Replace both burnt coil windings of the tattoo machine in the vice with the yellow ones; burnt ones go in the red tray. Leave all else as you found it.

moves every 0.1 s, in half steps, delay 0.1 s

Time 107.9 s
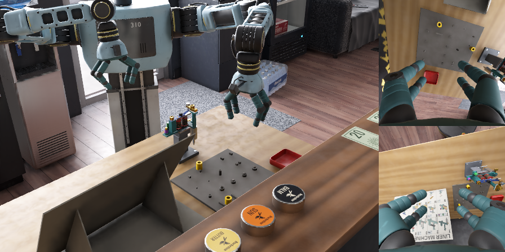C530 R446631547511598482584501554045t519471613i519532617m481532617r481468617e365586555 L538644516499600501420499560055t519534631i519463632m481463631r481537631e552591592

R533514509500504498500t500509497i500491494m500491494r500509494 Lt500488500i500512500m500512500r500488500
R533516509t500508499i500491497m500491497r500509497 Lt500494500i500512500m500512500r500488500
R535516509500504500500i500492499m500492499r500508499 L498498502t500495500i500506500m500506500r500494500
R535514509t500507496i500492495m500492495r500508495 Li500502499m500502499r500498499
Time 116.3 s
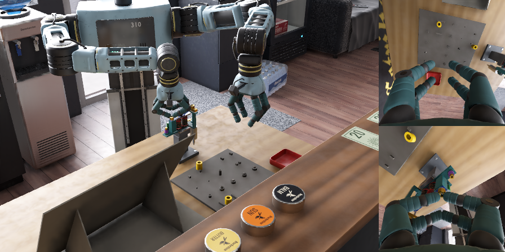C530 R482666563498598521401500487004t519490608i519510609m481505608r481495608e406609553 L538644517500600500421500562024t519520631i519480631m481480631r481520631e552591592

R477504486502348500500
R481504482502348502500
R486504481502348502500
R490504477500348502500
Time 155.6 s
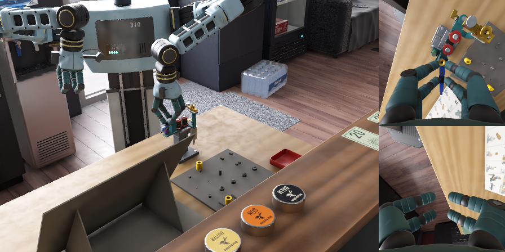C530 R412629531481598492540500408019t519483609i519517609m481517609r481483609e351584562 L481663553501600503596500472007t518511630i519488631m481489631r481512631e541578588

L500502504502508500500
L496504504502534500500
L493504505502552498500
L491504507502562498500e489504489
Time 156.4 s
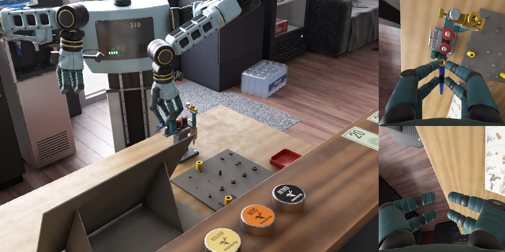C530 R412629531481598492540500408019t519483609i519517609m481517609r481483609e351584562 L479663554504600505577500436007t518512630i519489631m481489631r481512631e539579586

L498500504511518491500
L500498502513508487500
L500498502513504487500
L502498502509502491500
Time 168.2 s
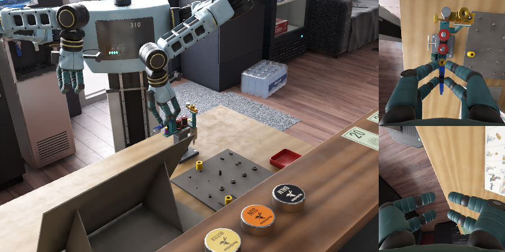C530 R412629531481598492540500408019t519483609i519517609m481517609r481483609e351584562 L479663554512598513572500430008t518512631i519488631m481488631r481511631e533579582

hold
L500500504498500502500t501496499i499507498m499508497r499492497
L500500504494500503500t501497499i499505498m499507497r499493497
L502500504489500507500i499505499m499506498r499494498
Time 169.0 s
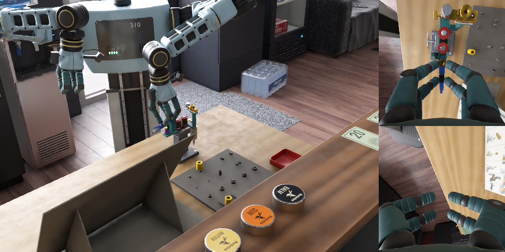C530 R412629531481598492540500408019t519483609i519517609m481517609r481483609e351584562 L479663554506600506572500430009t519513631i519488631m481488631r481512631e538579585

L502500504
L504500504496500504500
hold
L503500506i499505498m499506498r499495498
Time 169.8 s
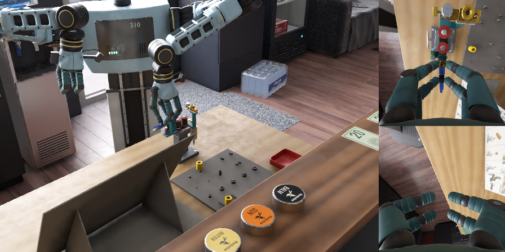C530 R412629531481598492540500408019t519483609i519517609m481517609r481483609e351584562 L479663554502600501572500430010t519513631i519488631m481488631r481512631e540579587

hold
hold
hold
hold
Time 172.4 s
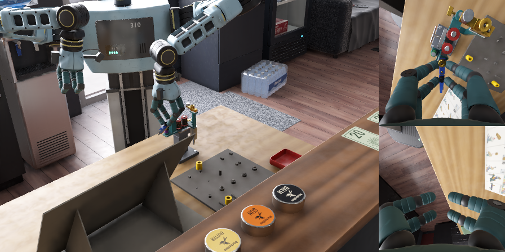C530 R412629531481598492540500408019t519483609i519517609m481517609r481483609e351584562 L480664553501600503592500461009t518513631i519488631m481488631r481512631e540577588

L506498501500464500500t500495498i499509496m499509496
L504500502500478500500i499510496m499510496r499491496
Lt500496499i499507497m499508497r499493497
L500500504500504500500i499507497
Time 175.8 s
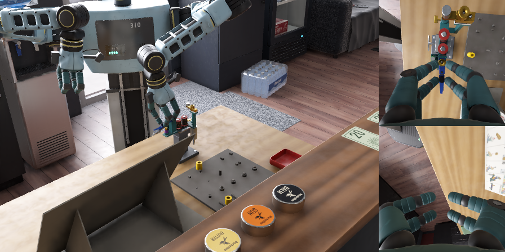C530 R412629531481598492540500408019t519483609i519517609m481517609r481483609e351584562 L479664554514598515572500430013t519515631i519486632m481487631r481514631e531579581

Lt500506500i500493500m500493500r500507500
Lr500504500
Li500499499
hold
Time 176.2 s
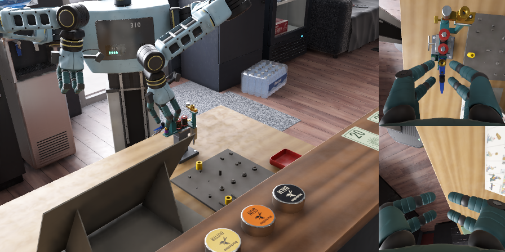C530 R412629531481598492540500408019t519483609i519517609m481517609r481483609e351584562 L479664554514598515572500430026t519521631i519479631m481479631r481521631e531579581

L502496502500502500500
L502482504496506504500
L501466508493516509500
L499462512493542511500
L497466516495570512500
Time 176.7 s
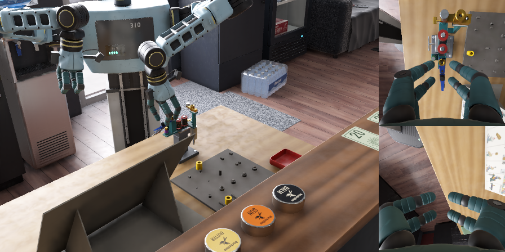C530 R412629531481598492540500408019t519483609i519517609m481517609r481483609e351584562 L479660554512599511566501424026t519521631i519479631m481479631r481521631e534577584

L494478518497596510500
L494486520499612508500
L494492522499620508500e521508510
L498494522499622508500e525510512
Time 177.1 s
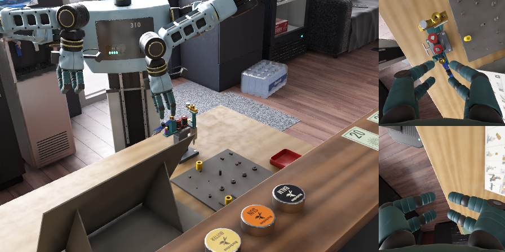C530 R412629531481598492540500408019t519483609i519517609m481517609r481483609e351584562 L478657557511599503514502401026t519521631i519479631m481479631r481521631e538578586

L502494522499624508500e529512517
L506494521499624508500
L508496519499626506500
L511496517496624504500
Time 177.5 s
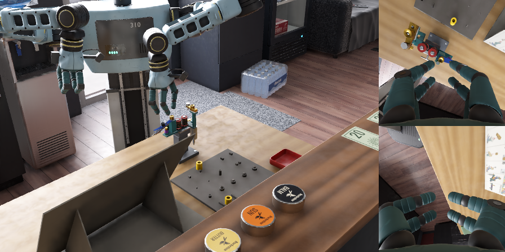C530 R412629531481598492540500408019t519483609i519517609m481517609r481483609e351584562 L478656560506600497447501415026t519521631i519479631m481479631r481521631e543581589

L515498515488624501500
L517498514482624500500e547520540
L517500510478624502500e550522549
L518500506476622502500e553526555
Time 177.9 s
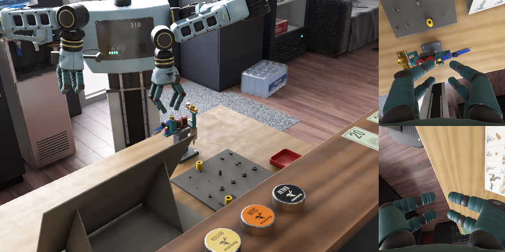C530 R412629531481598492540500408019t519483609i519517609m481517609r481483609e351584562 L480656561500599487405495468026t519521631i519479631m481479631r481521631e551584594

L518500502474622502500e555536559
L520500500474622500500e555542563
L518502496474616500500e549542563
L517502493476608500500e541540558
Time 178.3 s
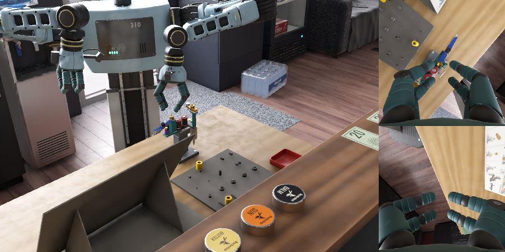C530 R412629531481598492540500408019t519483609i519517609m481517609r481483609e351584562 L483656561486596478407495535026t519521631i519479631m481479631r481521631e559590604

L513500493480588500500
L508500495484566501500
L504500496490540501500
hold
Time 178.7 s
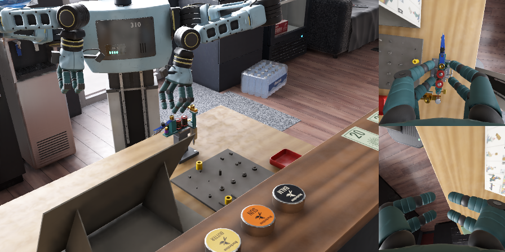C530 R412629531481598492540500408019t519483609i519517609m481517609r481483609e351584562 L485657560477594476428499569026t519521631i519479631m481479631r481521631e563594610

hold
hold
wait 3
L498512502i500499500r500501500
L498526502
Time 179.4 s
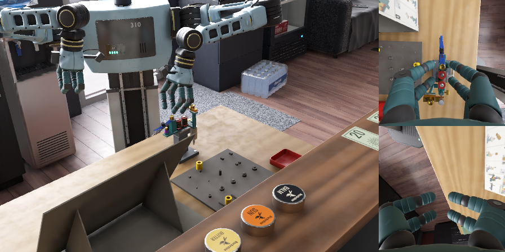C530 R412629531481598492540500408019t519483609i519517609m481517609r481483609e351584562 L485657559475594476431500573026t519521631i519479631m481479631r481521631e564595611

L498540502
L498546502
L498544502
L498538504t500495500i500505500m500505500r500495500
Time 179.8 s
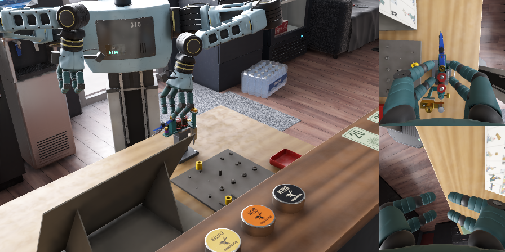C530 R412629531481598492540500408019t519483609i519517609m481517609r481483609e351584562 L484663559475594477431500573027t519521631i519478631m481479631r481522631e563597609

L500526504
Lt500495500r500495500
Lt500499500i500501500m500501500r500498500
Lt500499499i500502499m500503499r500497499
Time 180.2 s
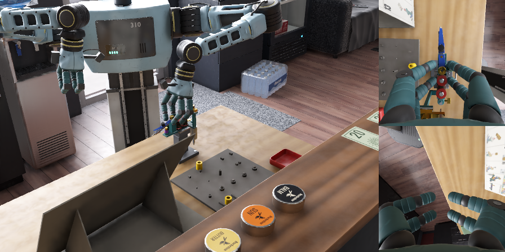C530 R412629531481598492540500408019t519483609i519517609m481517609r481483609e351584562 L484667559475594476431500573018t519516631i519483631m481482631r481518631e563599609

hold
hold
Lm500502499
hold
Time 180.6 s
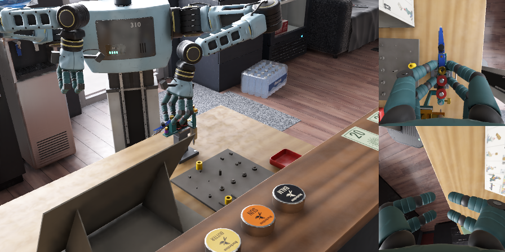C530 R412629531481598492540500408019t519483609i519517609m481517609r481483609e351584562 L485667559475594476431500573016t519516630i519484630m481482631r481518631e563599609

hold
L498486502
L498470502
L498446502e497474508
L502426500e499472514
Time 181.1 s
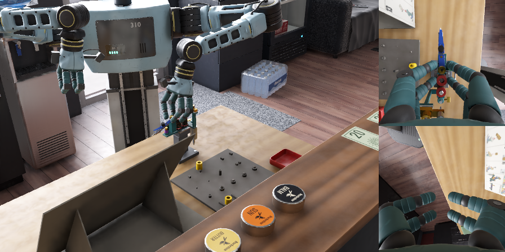C530 R412629531481598492540500408019t519483609i519517609m481517609r481483609e351584562 L484665559475594476431500573016t519516630i519484630m481482631r481518631e563598609

L509404489
L523396472
L543422442
L564460415500502500500
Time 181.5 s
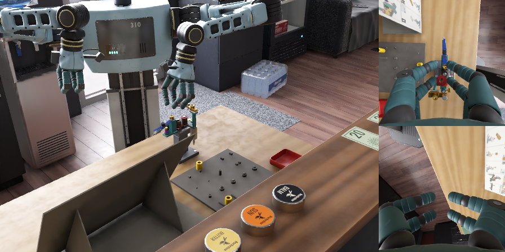C530 R412629531481598492540500408019t519483609i519517609m481517609r481483609e351584562 L487649555475594476431500573016t519516630i519484630m481482631r481518631e564593613

L574504394
L574534384500502498500e489510465
L569554384e482508452
L565564383e477510444
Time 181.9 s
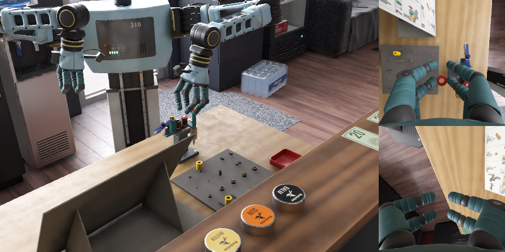C530 R412629531481598492540500408019t519483609i519517609m481517609r481483609e351584562 L499651538474594478432499574016t519516630i519484630m481482631r481518631e562595608

L563570383e473516439
L561572383e468522433
L561572383496502500500e462528428
L561572383
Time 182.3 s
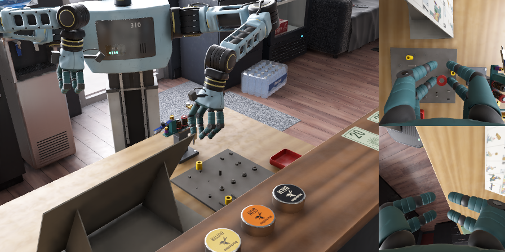C530 R412629531481598492540500408019t519483609i519517609m481517609r481483609e351584562 L508661521474594478432499574016t519516630i519484630m481482631r481518631e559597601

L560574385
L560574387
L553578398
L544582416498500498500
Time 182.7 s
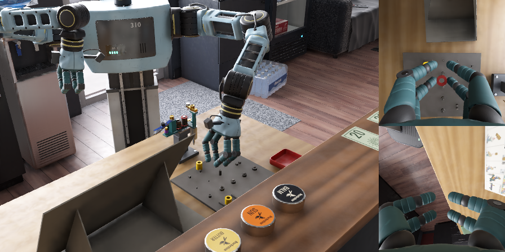C530 R412629531481598492540500408019t519483609i519517609m481517609r481483609e351584562 L517673502473594478433498575016t519516630i519484630m481482631r481518631e552603589

L529576442
L515566469
L507542489
L502522498
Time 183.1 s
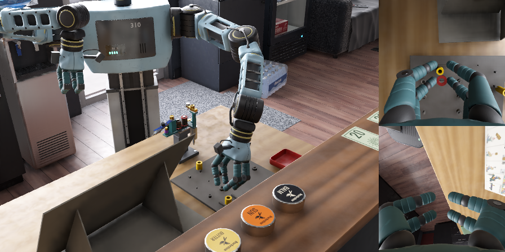C530 R412629531481598492540500408019t519483609i519517609m481517609r481483609e351584562 L522685493474594478434498575016t519516630i519484630m481482631r481518631e541613579

hold
L500502502498500498500
hold
hold
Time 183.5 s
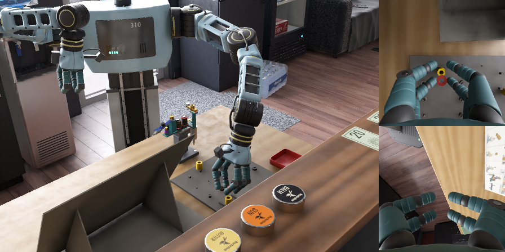C530 R412629531481598492540500408019t519483609i519517609m481517609r481483609e351584562 L522686492474594478434500575016t519516630i519484630m481482631r481518631e541614579

hold
L496508500
L492516497
L489526493
L489528493
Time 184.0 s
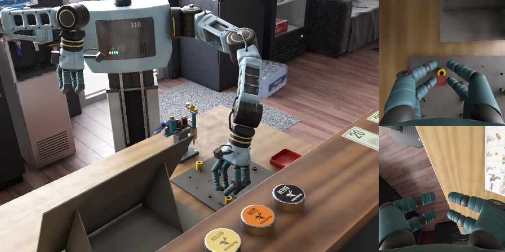C530 R412629531481598492540500408019t519483609i519517609m481517609r481483609e351584562 L522688492475594478434500575016t519516630i519484630m481482631r481518631e539615578

L490528495
L494522497
L496516502t500502500i500498500m500501499r500499499
L500506502t500504501i500496501m500498500r500502500
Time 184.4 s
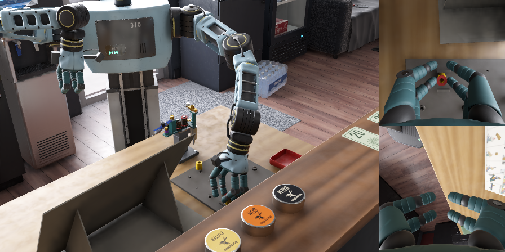C530 R412629531481598492540500408019t519483609i519517609m481517609r481483609e351584562 L521692490475594478434500575016t519516630i519484630m481482631r481518631e536618577

Lt500505501i500495501m500496500r500504500
Lt500504501
hold
Li500498500
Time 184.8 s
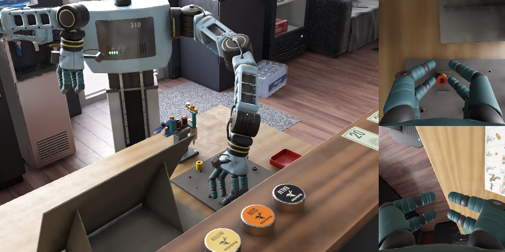C530 R412629531481598492540500408019t519483609i519517609m481517609r481483609e351584562 L521693490475594477434500575025t519521631i519480631m481479631r481521631e536618576

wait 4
L498498504
hold
hold
hold
L500480504
L498462504
L497438508
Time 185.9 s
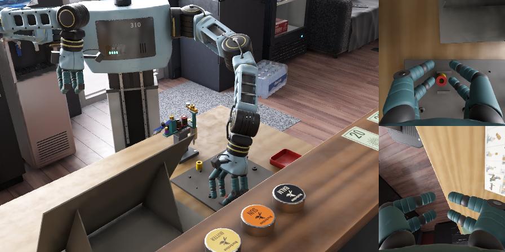C530 R412629531481598492540500408019t519483609i519517609m481517609r481483609e351584562 L521692490475594477434500575027t519521631i519478631m481478631r481522631e537617577

L493420515
Re502502498 L480406540504500496500e540434526
L468402565509500491500e545424536
L456408592513498487500e546420544
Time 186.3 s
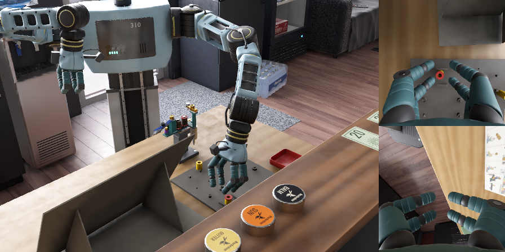C530 R412629531481598492540500408019t519483609i519517609m481517609r481483609e351584562 L519682492475594477434501575027t519521631i519478631m481478631r481522631e541611579

L448416608515498485500e540426546
L443424617518498483500e530432543
L441428619518498483500
L439428621518498483500
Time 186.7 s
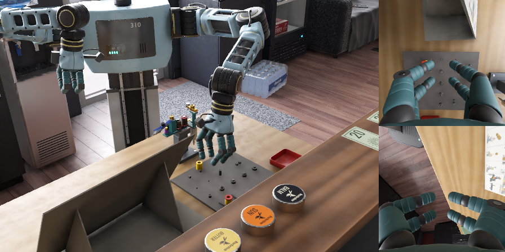C530 R412629531481598492540500408019t519483609i519517609m481517609r481483609e351584562 L511666510484597484433501574027t519521631i519478631m481478631r481522631e550596589

L439430621520498484500
L441428621520498484500
L441432621520498484500e494450518
L437440623517500485500
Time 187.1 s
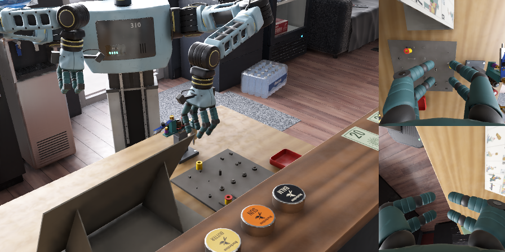C530 R412629531481598492540500408019t519483609i519517609m481517609r481483609e351585562 L501655529493599492432501573027t519521631i519478631m481478631r481522631e552588594

L431454624513500487500
L423474624
L421498620
L435544595e485494487
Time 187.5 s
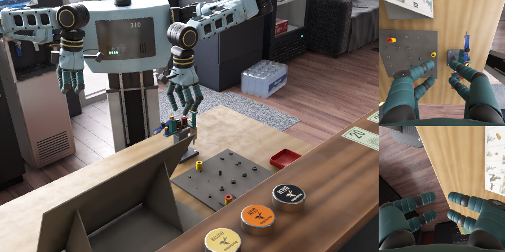C530 R412629531481598492540500408019t519483609i519517609m481517609r481483609e351584562 L492648546500600498432501573027t519521631i519478631m481478631r481522631e551583596

L456584564504500500500e486512475
L477602534e487524469
L491596515
L497578508
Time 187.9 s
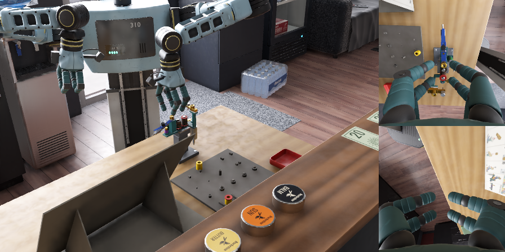C530 R412629531481598492540500408019t519483609i519517609m481517609r481483609e351584562 L484658558501600499432501573027t519521631i519478631m481478631r481522631e549583593

L500558504t500495500i500504500m500504500r500495500
L500536504
Lt500495500i500504500m500504500r500495500
Li500504500m500504500r500496500
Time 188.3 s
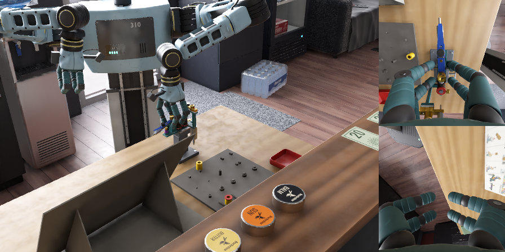C530 R412629531481598492540500408019t519483609i519517609m481517609r481483609e351584562 L483669559500600500432500573020t519517631i519481631m481481631r481518631e548588590

L500502502t500497499i500503499m500503499r500496499
Li500503499m500503499
Lt500497499m500503499r500497499
Lr500497499
Lt500499500i500501500
hold
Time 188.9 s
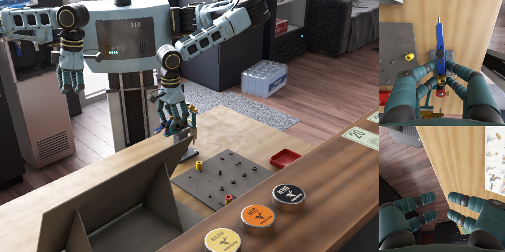C530 R412629531481598492540500408019t519483609i519517609m481517609r481483609e351584562 L483670559500600500432500573011t519513630i519485630m481483631r481516631e548588589

Lt500503501i500500501m500502501r500499500
hold
Lm500503501
Lm500503500r500499500
hold
L500500502m500503499
Lm500504499r500498500
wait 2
L502484502
L502466502m500504498
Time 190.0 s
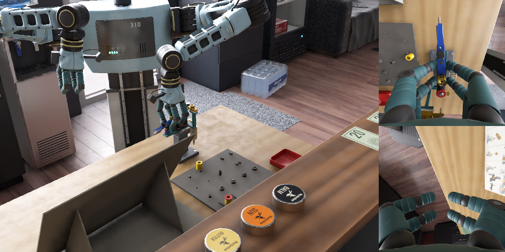C530 R412629531481598492540500408019t519483609i519517609m481517609r481483609e351584562 L483669558500600500432500573015t519516631i519485631m481484632r481516632e548588590

L500450502r500497499
L500440502
L500426502
L506414501500496500500e506468527
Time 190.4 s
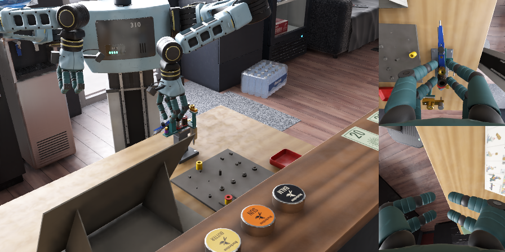C530 R412629531481598492540500408019t519483609i519517609m481517609r481483609e351584562 L484661558500600499432500573015t519516631i519485631m481486631r481515631e549585592

L538416497496484500500m500501500
L575428493492468499500m500498501r500501500
L612454488486452501500
L634478486482440500500
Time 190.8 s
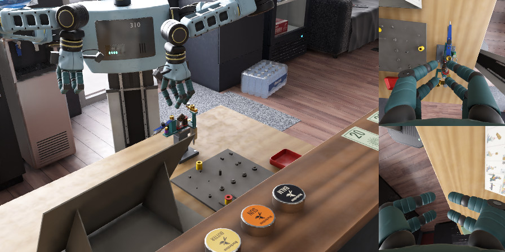C530 R412629531481598492540500408019t519483609i519517609m481517609r481483609e351584562 L493648557500600495422503563015t519516631i519485631m481486631r481514631e556583603

L644502483480434500500
L646518481480432498500e554558597
L643534476480430498500e543568586
L639544476478430498500e532574575
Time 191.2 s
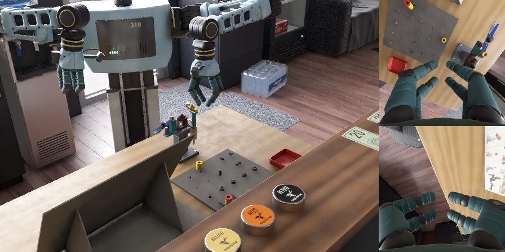C530 R412629531481598492540500408019t519483609i519517609m481517609r481483609e351584562 L516650553502599485405507530015t519516631i519485631m481485631r481515631e565593619

L637550474478430498500e524570568
L639552476478430498500
L639554476478428496500
L639554476478428496500
